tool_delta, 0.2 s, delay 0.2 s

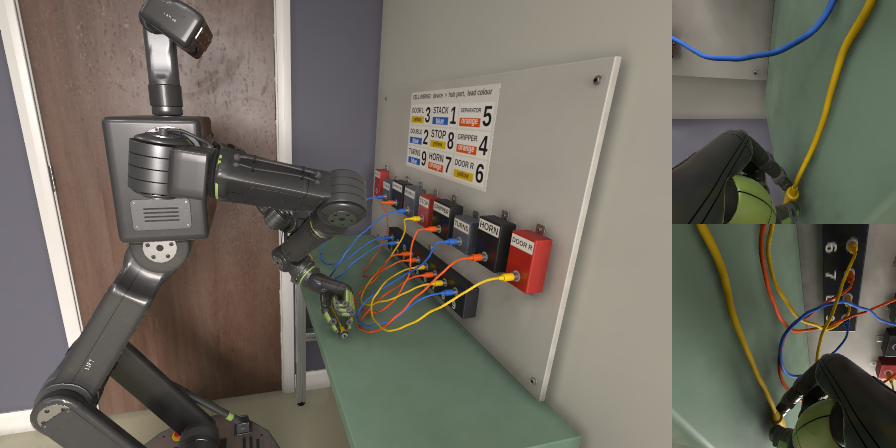R 26 485 763, 20 70 -68, 98 -8 20, 1, tips 12 35 124, 16 58 125, 6 44 67, -9 40 59, -21 40 54. L -109 483 1358, -9 70 71, -97 10 -22, 2, tips 14 -34 124, 16 -58 125, 6 -44 68, -10 -40 60, -21 -39 54. Base. Camera 497, 1 29 96, 100 -2 0

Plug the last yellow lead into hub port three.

R497500496500500500499t504513496i502488496m500500496r499502497l500501498 L497499495500500500498t502495499i501504499m500500498r500499499l500499499 B500500500
